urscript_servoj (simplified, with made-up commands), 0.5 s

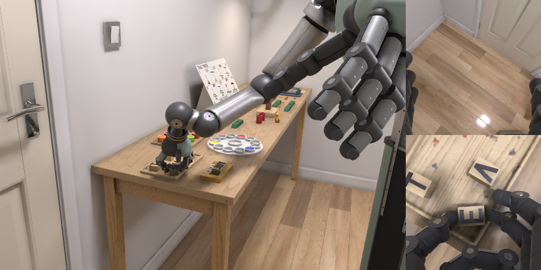R joints 26 19 -48 75 53 -104 163, 541 -294 30, -1 -45 -89, -100 0 1, 29, tips 0 -26 145, 23 29 146, 0 20 147, -23 -22 97. L joints 138 -5 115 129 70 -13 -124, 513 444 427, 72 -3 -70, -4 -100 -1, 126, tips 0 76 145, 23 -74 147, 0 -74 147, -23 -74 147. Torso joints 816. Base. Camera 677 751 504, -20 -93 -32, -98 20 3
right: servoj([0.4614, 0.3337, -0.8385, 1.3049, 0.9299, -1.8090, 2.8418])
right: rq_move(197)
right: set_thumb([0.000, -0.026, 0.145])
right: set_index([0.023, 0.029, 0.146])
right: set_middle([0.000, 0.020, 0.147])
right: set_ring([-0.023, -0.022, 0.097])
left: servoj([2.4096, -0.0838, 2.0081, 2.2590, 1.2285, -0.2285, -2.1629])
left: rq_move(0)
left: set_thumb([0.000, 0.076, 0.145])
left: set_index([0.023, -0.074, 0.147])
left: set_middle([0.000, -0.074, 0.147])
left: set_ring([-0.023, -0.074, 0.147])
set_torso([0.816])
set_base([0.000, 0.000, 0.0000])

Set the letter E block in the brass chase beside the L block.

right: rq_move(233)
right: set_thumb([0.000, -0.019, 0.143])
right: set_middle([0.000, 0.013, 0.145])
set_base([0.000, 0.000, 0.0001])
